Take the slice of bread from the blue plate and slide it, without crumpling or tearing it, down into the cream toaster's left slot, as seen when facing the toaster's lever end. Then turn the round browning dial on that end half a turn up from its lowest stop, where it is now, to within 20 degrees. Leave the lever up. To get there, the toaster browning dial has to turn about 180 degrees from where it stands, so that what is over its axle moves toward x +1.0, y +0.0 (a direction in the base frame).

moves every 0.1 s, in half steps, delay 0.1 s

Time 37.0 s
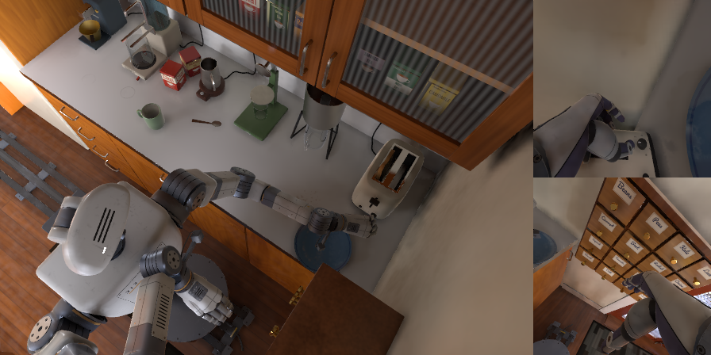C565 R465761281500600500583500444096t515488623i521606624m504606625r487607622l472604602e439689216 L597828354560564548422534553021t515478624i515427625m506456574r490459566l479461560e476808382

L530552540499500487500t500498499
L527532543498500491500t501487497i501512497m500500497r500500498l500500498
L522522537496500496500t500496499i500504499m500500499r500501500l500500499
L519510528497500497500t501491499i501510498m500500498r500500498l500499498
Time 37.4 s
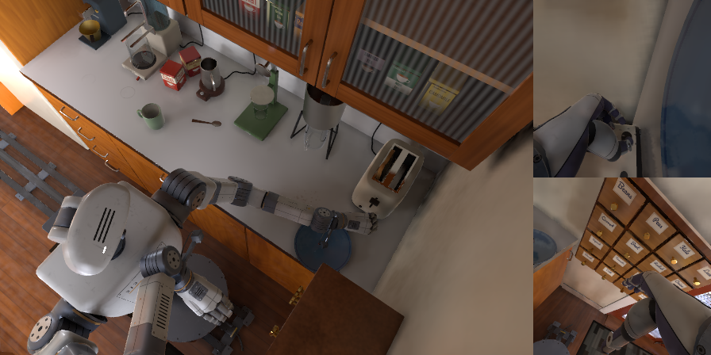C565 R465761281500600500583500444096t515488623i521606624m504606625r487607622l472604602e439689216 L603836362564560547425540552009t516470623i516437624m506456573r490460565l479461559e476810378

L513502521t499506502i499494502m500500502r500500501l500500501
L506498510
Lt499507501i499492501
L501500501i500497500
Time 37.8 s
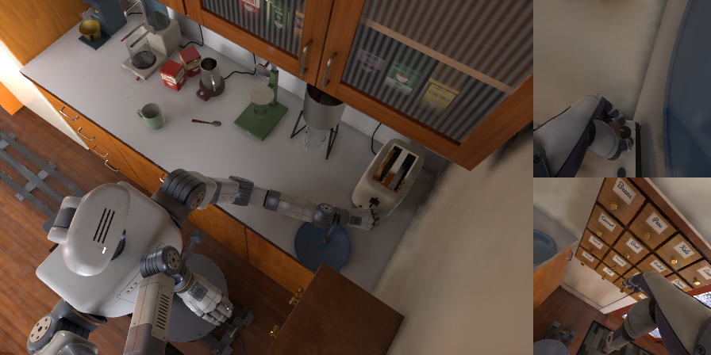C565 R465761281500600500583500444096t515488623i521606624m504606625r487607622l472604602e439689216 L605836364565560547425541552016t515475624i515431625m506456574r490460566l479461560e477809379

Li500499500
Lt500494500i500504500
L500500500t500495500
L500502503t500495500i500505500
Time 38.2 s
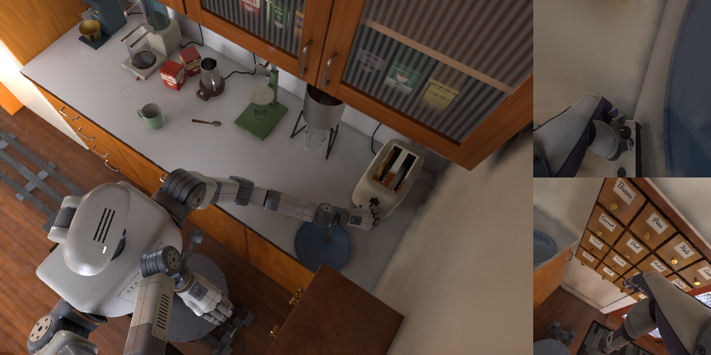C565 R465761281500600500583500444096t515488623i521606624m504606625r487607622l472604602e439689216 L605837364565560547425541552013t515472624i515433625m506456574r490460566l479461560e477809379

Lt500501500i500505500
Lt500501500i500505500
Lt500496499i500504499
Lt501488497i502511496m500500497r500500497l500499498
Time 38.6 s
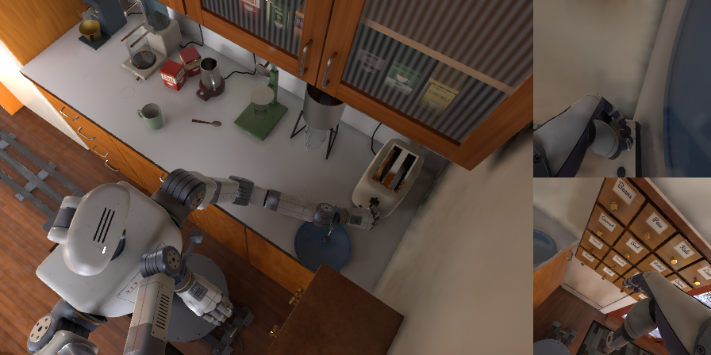C565 R465761281500600500583500444096t515488623i521606624m504606625r487607622l472604602e439689216 L605837365565560547425541552010t515472624i515437626m506456574r490460566l479461560e477809379

Lt501486496i502513495l501500497
Lt501486496i502514495m500500497r500500497l501500497
L500500500501500501500t501486496i502515495m500500497r500500497l501499497
L500498500503500503500t501486496m500500497r500500497l501500498
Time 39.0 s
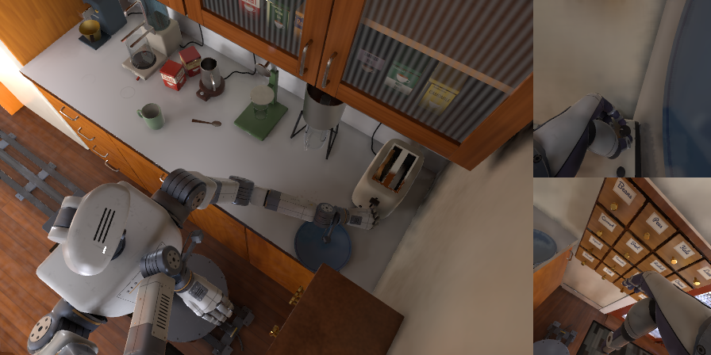C565 R465761281500600500583500444096t515488623i521606624m504606625r487607622l472604602e439689216 L605837365565560547425540552008t515470624i515437625m506456571r490460562l479461556e477809379

L501498499508498512500t501485496i502516495m500500497r500500497l500500498
L503498497514498522500m500500497r500500497l500500498
L503498497521500530500t501482495i503518494m500500497l500500498
L504498499523500535500t502479493i504520493m500500497r500499498l500499498
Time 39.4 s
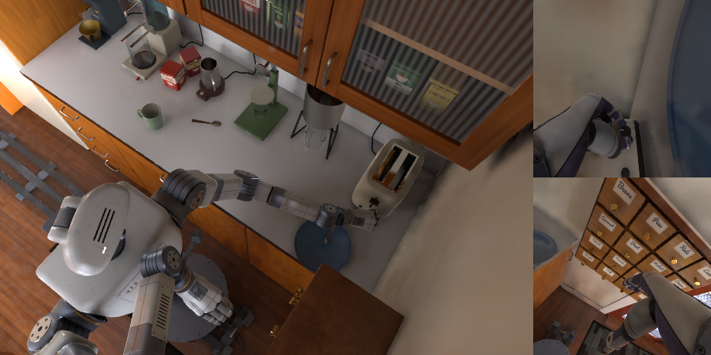C565 R465761281500600500583500444096t515488623i521606624m504606625r487607622l472604602e439689216 L605837364556563554420524555008t516470624i515438625m507456567r491460559l479460553e484803384

L504500499527500540500t501476491i504523491m500500497r499499498
L503500497527500543500t501473489i504526489l500499499
L506500498527500543500t502471488i505528487m500499498r500499499l500499499
L506500498528500544500t502472488
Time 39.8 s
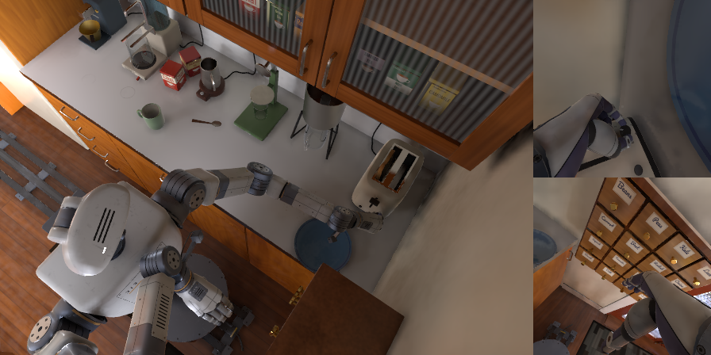C565 R465761281500600500583500444096t515488623i521606624m504606625r487607622l472604602e439689216 L605837364536565567418488556007t516469624i517438625m507456564r490459557l478459552e496794383

L506502498530500543500r500499499l500499499
L506502498529500541500r499499499
L504502499527500540500
L504502499525500537500
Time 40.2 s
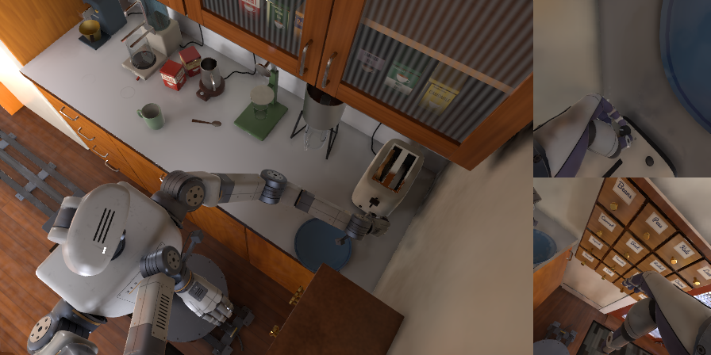C565 R465761281500600500583500444096t515488623i521606624m504606625r487607622l472604602e439689216 L606837364517557580428452550007t516469624i515438625m507455563r490458556l478458551e508788371

L504502499522498534500
L503500500518498527500
L500500500512500516500
hold
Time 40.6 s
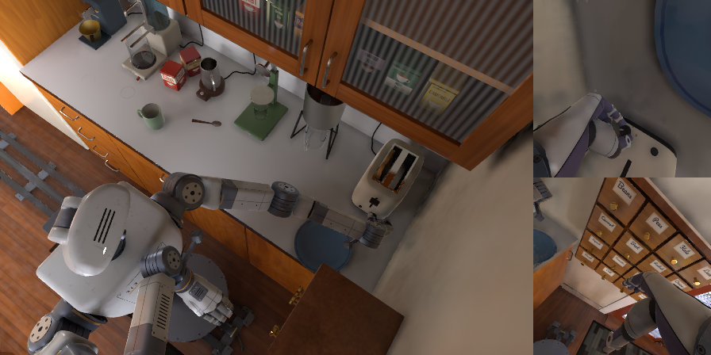C565 R465761281500600500583500444096t515488623i521606624m504606625r487607622l472604602e439689216 L606837364506548587439432542007t516469624i515438625m507455563r490458556l478458551e515783359

hold
hold
hold
Lt500485495i502515495
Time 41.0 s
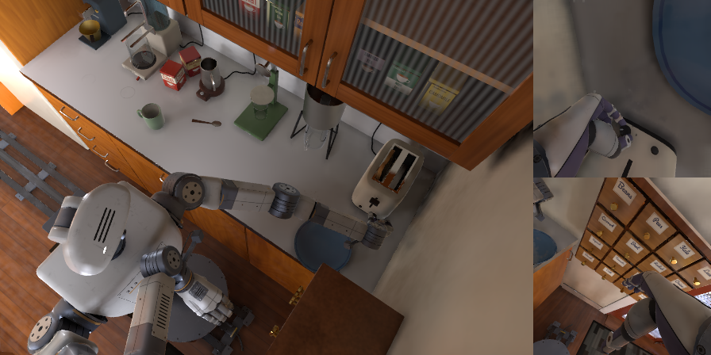C565 R465761281500600500583500444096t515488623i521606624m504606625r487607622l472604602e439689216 L606837364506548587439432542007t516469624i515438625m507455563r490458556l478458551e515783359

Lt500500501i500501500
L499498499t500502500i500498500
L497498500499500496500t500504500i500497500
L497500500488500481500t500506499i500495499m500500502r500501502l500501501
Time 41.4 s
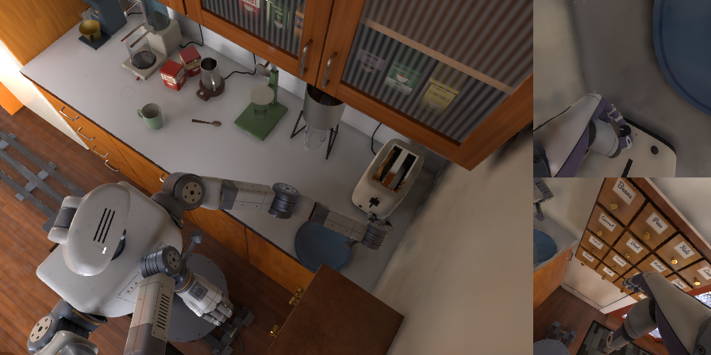C565 R465761281500600500583500444096t515488623i521606624m504606625r487607622l472604602e439689216 L605837364507548587439433542011t516471624i515434625m507455563r490458556l478458551e514783360

L497500503477500467500t499505500i500495500m500501505r501503503l501503503
L494498505467500454500i500497500m500500506r500501506l500501504
L493496507462500445500m500500506r500500504l500501503
L491496505460500442500i500501500m500500506r500500503l500499504
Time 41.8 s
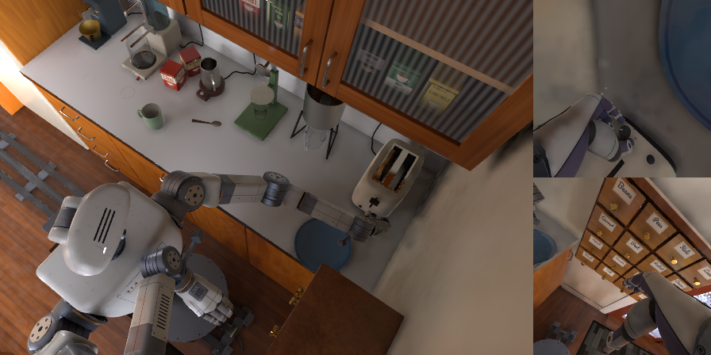C565 R465761281500600500583500444096t515488623i521606624m504606625r487607622l472604602e439689216 L605837364524562575422466553018t515476624i515430625m507456569r490460561l478460555e503791377

L493498504460500439500m500501504r500500502l501501504
L494500502460500439500m499501503r500500502
L494502502461502444500r500500502l501501502
L497502505466502450500r500500502
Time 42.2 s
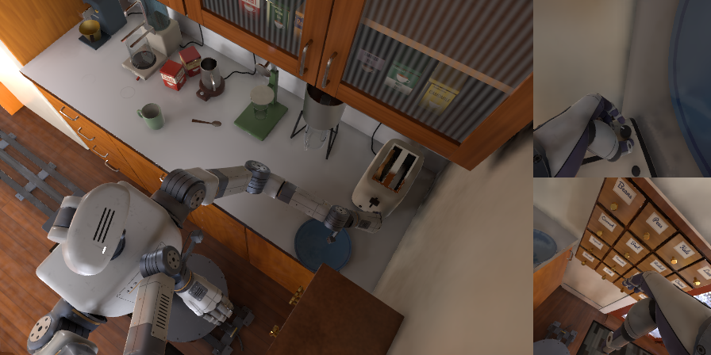C565 R465761281500600500583500444096t515488623i521606624m504606625r487607622l472604602e439689216 L605836364552565555419518555017t515476624i515431625m506457574r490460564l479461559e487799387

L497506505473500457500r500500502
L496508504483500475500
L499506501495500491500
hold
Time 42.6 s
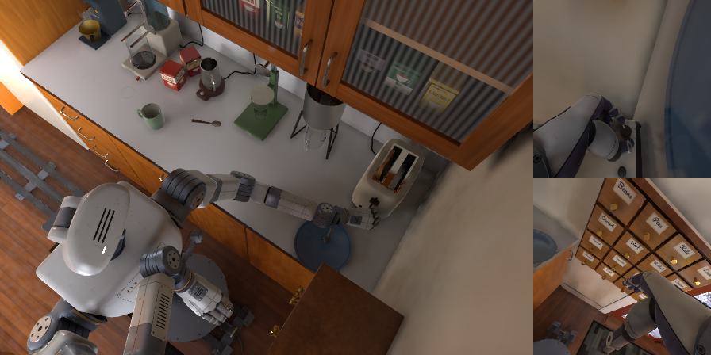C565 R465761281500600500583500444096t515488623i521606624m504606625r487607622l472604602e439689216 L605836365565560546425541552017t515476624i515431625m506457574r490460566l479461559e478808382

hold
hold
hold
L501502501t500496500i500504500
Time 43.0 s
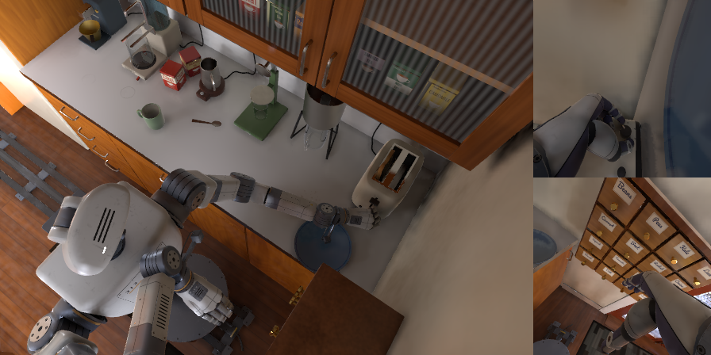C565 R465761281500600500583500444096t515488623i521606624m504606625r487607622l472604602e439689216 L605837365565560547425541552017t515476624i515431625m506457574r490460566l479461559e478808381

hold
Lt500496500i500504500
Lt499496500i500504500
Lt499496500i500504500
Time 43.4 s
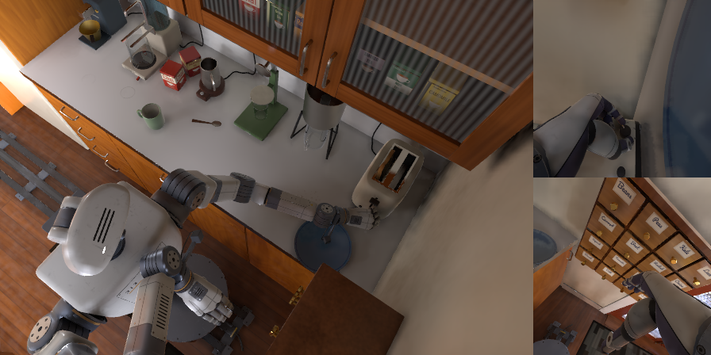C565 R465761281500600500583500444096t515488623i521606624m504606625r487607622l472604602e439689216 L605837365565560547425541552011t516472624i515435625m506457574r490460566l479461559e478808381

L501500501501500501500t499496500i500505500
Lt499496499i500505499
Lt500484495i502516494m500500498r500500498l500500498
Lt502474490i505526489m500500497r500500497
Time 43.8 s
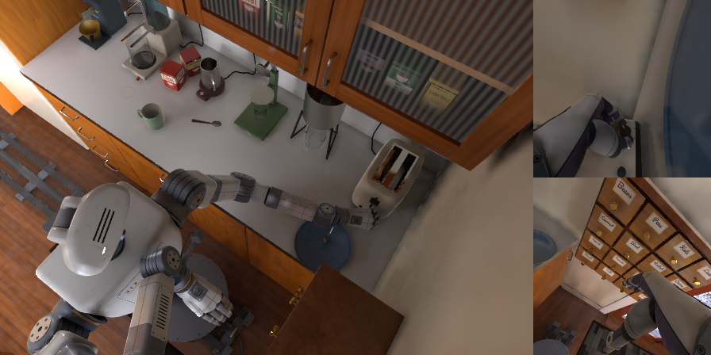C565 R465761281500600500583500444096t515488623i521606624m504606625r487607622l472604602e439689216 L605837365564560547424540552008t516470624i515437625m506457574r490460565l479461559e478807382

L501500501501500501500t501478492i504521491m500500497r500500497l501500497
L503498500508500512500t500487496i502513496m500500497r500500497
L504498499516500524500t500488496i502512496m500500497r500500497l501499497
L504500499522500531500t500486496i502514496m500500497r500500497
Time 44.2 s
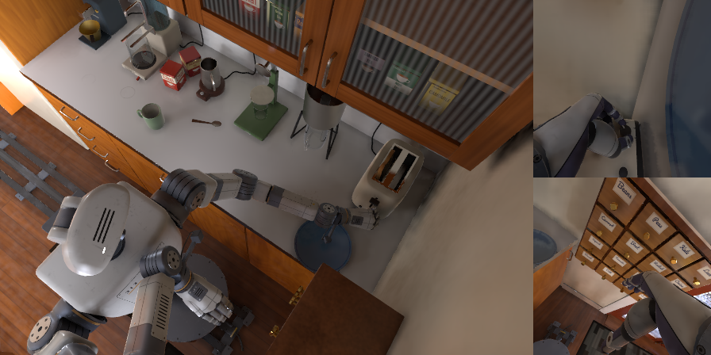C565 R465761281500600500583500444096t515488623i521606624m504606625r487607622l472604602e439689216 L605837365559563551422531554008t517470624i515438625m506457570r490460561l479461555e482803385

L504500499525500537500t500482494i503516494m500500497r500500497l500500498
L504500499529500541500t499479493i503519493m500500497r500499497l500500498
L504500499528500544500t500476491i504522491m500500497l500500498
L506500498530498546500t500474490i504525490m500500497l500499498
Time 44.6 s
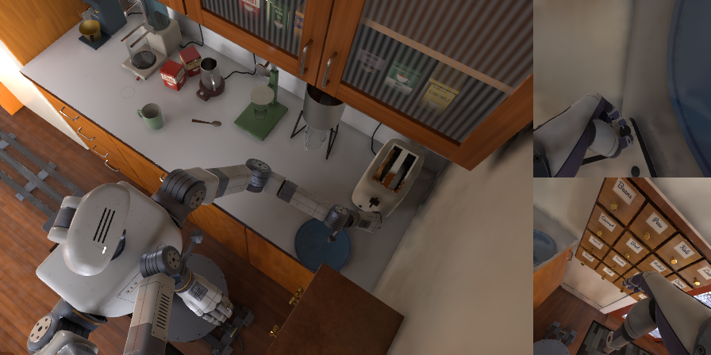C565 R465761281500600500583500444096t515488623i521606624m504606625r487607622l472604602e439689216 L605837364541565564418496557007t517469624i515438625m506456566r490459558l479460553e495793387

L506500498530498546500t501472488i505528488r499499499
L506502498530500546500m500499498l500499499
L510500499530500543500t505473489i497521489r500499499l500499499
L511496498527500540500i501518491m500499499r500499499
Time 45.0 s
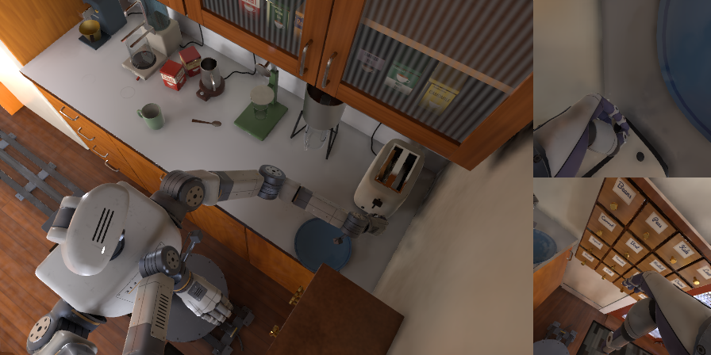C565 R465761281500600500583500444096t515488623i521606624m504606625r487607622l472604602e439689216 L605837365519559578426457551000t512457620i519451621m506456563r490458557l478459551e507788375

L509498498525500537500t506483493r500499499
L507500499523500533500t504510504i498493504m500501511r500502510l501502509
L507500499520500525500i498494504m500501512
L506500500512500516500i499496503
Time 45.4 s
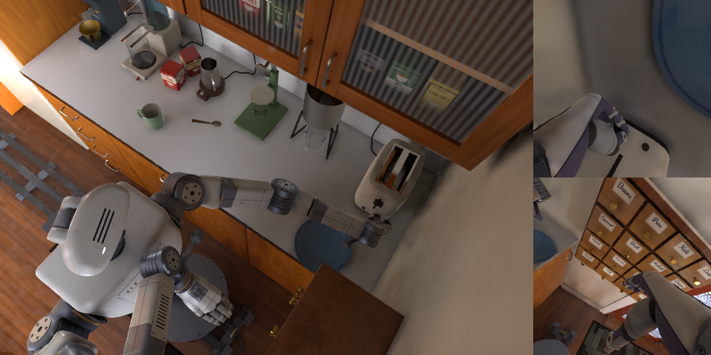C565 R465761281500600500583500444096t515488623i521606624m504606625r487607622l472604602e439689216 L605837364505548588440431541000t514464623i517450624m506457572r490460564l479461558e516781360

Li499499502
Lt501496500i500501500
Lt501483495i502512494m500500497r500499498l500500498
Lt503472489i504522488r500500497
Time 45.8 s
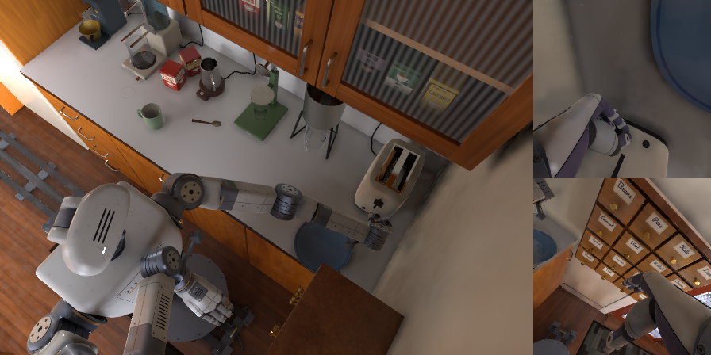C565 R465761281500600500583500444096t515488623i521606624m504606625r487607622l472604602e439689216 L605837364504546588442429540000t515463624i517452624m506456574r490460566l479461559e517780357

Lt503471487i505524486m500500497r500500497l501500497
L503500497t504474488i505522487m500500497r500500497
Lt501499501i500496502m500500503r500500503l500500502
L500500500500500500500i500495502
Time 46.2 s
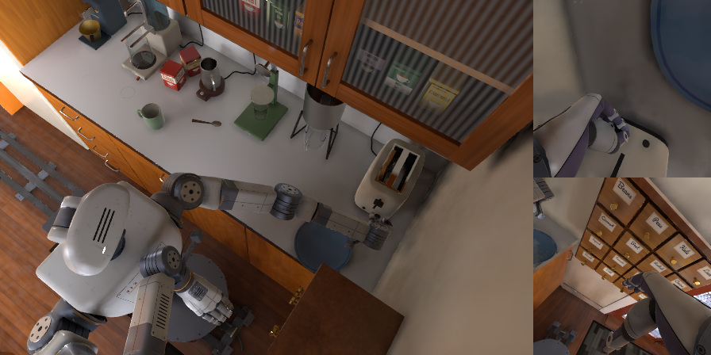C565 R465761281500600500583500444096t515488623i521606624m504606625r487607622l472604602e439689216 L605837365504546589442429540000t514461624i517452624m506456571r490460563l479461557e517780358

Lr500500503
Lt501498499i500498501
Lt501497498i500501499m500500498r500500498l500500498
Li500501499m500500497r500500497
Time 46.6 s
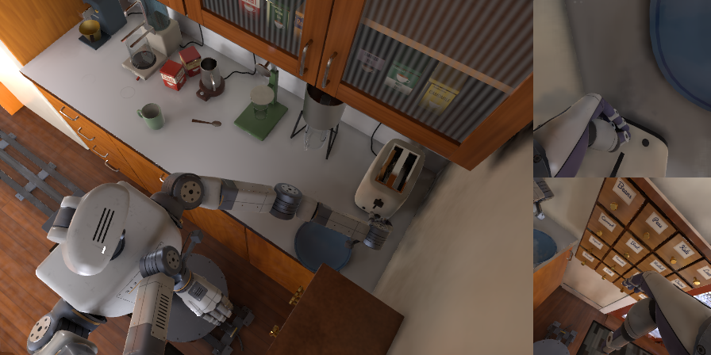C565 R465761281500600500583500444096t515488623i521606624m504606625r487607622l472604602e439689216 L605837365504546589442429540000t514462624i518450625m506456574r490460566l479461559e517780358

L502502496r500500498
L496500490t500503500i499493502m500501500
L493500483499500499500t500511501i498484502m500500502r500500502l500500501
L493502483496500493500t500515501i498481501m500500503l500500502
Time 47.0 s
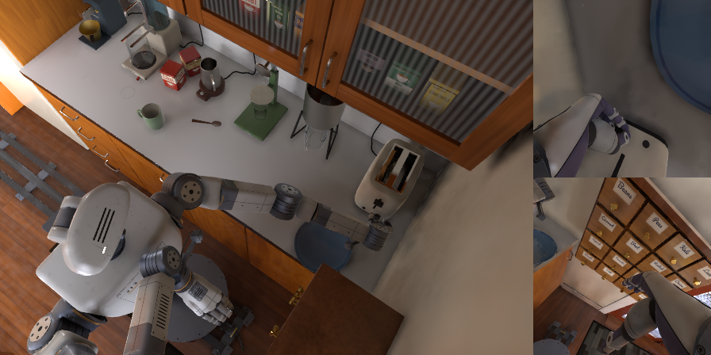C565 R465761281500600500583500444096t515488623i521606624m504606625r487607622l472604602e439689216 L605837363504547588442429540001t514465624i517443626m506457573r490460564l479461558e516781358

L492502485494500484500
L498500491488500471500
L503498497483500462500i499498500
L506498498480500456500
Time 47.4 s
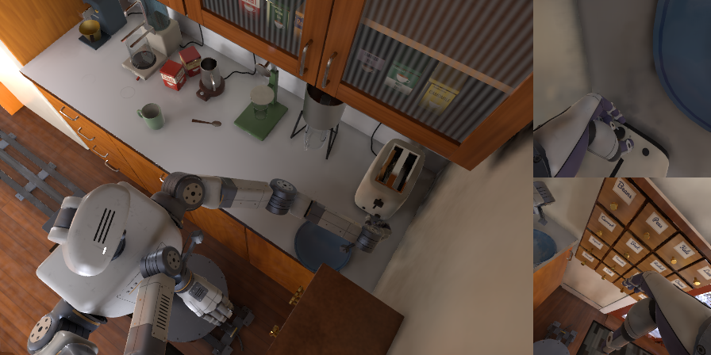C565 R465761281500600500583500444096t515488623i521606624m504606625r487607622l472604602e439689216 L605837360514552584430445545019t514477624i515430626m506457575r490460566l478461559e510787367

L506500498480500456500t501500500
L507500496480500456500
L506500498479500455500
L503500500476502457500t500499500
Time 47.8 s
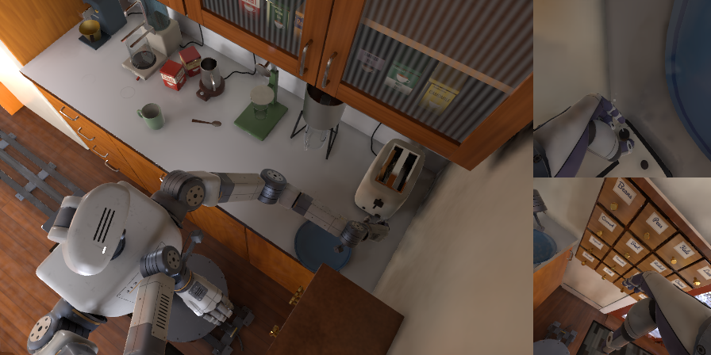C565 R465761281500600500583500444096t515488623i521606624m504606625r487607622l472604602e439689216 L607837359532557576417479551019t515477624i515430626m506457575r490460566l478461559e502792377

L498500504471502461500
L497500505468502461500
L497500508467500463500
L497502505468500464500
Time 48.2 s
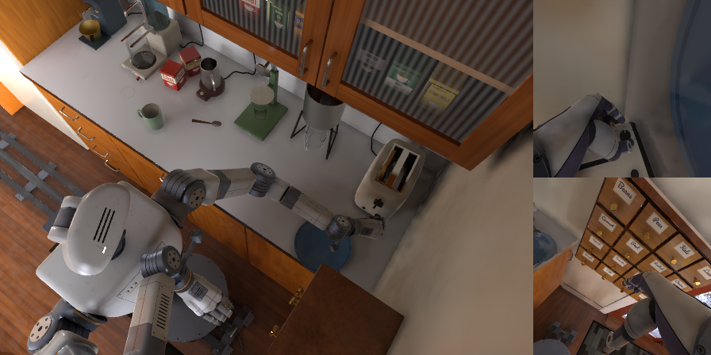C565 R465761281500600500583500444096t515488623i521606624m504606625r487607622l472604602e439689216 L607837360549561561416515552018t515476624i515430626m506457575r490460566l478461559e493797385

L500502506471502467500
L502502509479502473500
L503502513487500482500
L506502516493500493500
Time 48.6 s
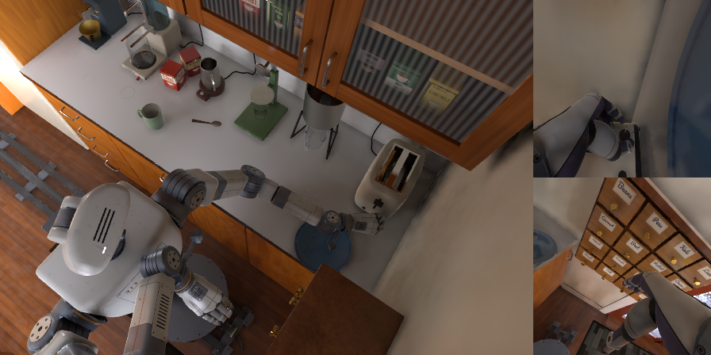C565 R465761281500600500583500444096t515488623i521606624m504606625r487607622l472604602e439689216 L608837361562560551422540548018t515476624i515430626m506457575r490460566l478461559e485802384

L509500516
hold
hold
L500500500
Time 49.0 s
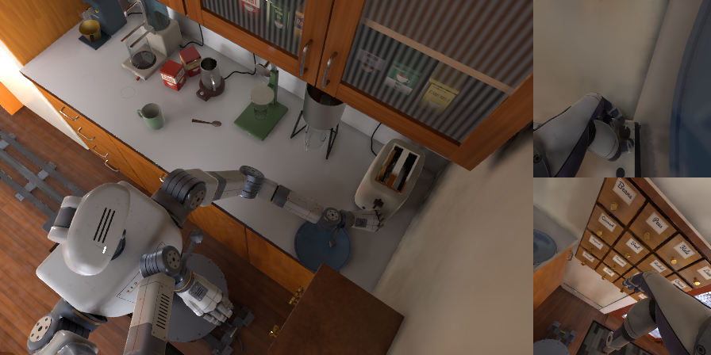C565 R465761281500600500583500444096t515488623i521606624m504606625r487607622l472604602e439689216 L609837363562560550422541548018t515476624i515430626m506457575r490460566l478461559e485802384

hold
Lt500495500i500507500
L501500501
L501498501t500495500i501507500
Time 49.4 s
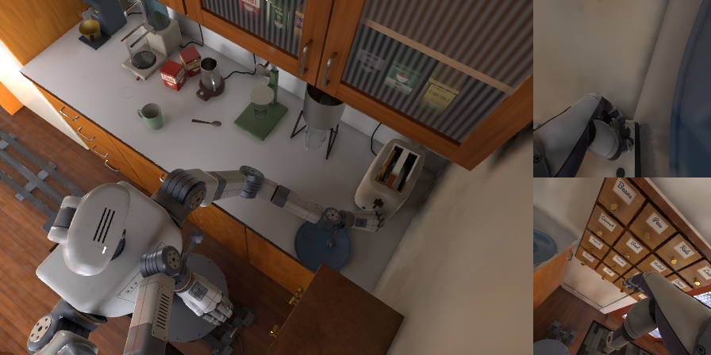C565 R465761281500600500583500444096t515488623i521606624m504606625r487607622l472604602e439689216 L609837363562560550422540548012t515473624i515435626m506457575r490460566l478461559e486802384

Lt500495500i501507500
Lt499500500i500507500
Lt500492498i501509497m500500499
Lt501480494i503520492m500500497r500499498l500500498
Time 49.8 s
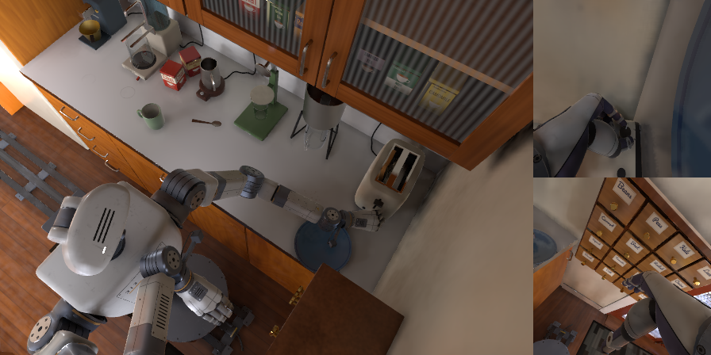C565 R465761281500600500583500444096t515488623i521606624m504606625r487607622l472604602e439689216 L609837363562560550422540548010t516472625i515439627m506456574r490460566l478461559e486802384

Lt501477492i504522490r500500497l501500497
Lt501485495i503515494m500500497r500500497
Lm500500497r500500497l501499498
L500500500503500503500t500486496m500500497r500500497l501500498
